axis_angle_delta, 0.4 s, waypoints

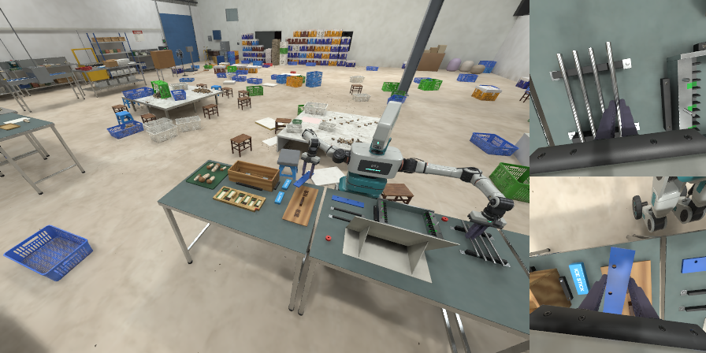R 236 -450 123, 14 -6 -99, 38 93 0, 49. L 455 519 52, 0 0 -100, -10 -99 0, 11. Base. Camera 1478 -373 1007, -76 -25 -59, -31 95 -1

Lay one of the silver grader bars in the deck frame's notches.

right position: 0.0 0.0 0.0; rotation: 0.03 -0.98 0.17 0.1; gripper: 3.8
left position: -0.2 -7.7 4.9; rotation: 0.00 0.03 -1.00 22.5; gripper: 0.0
base: 0.0 0.0 0.0
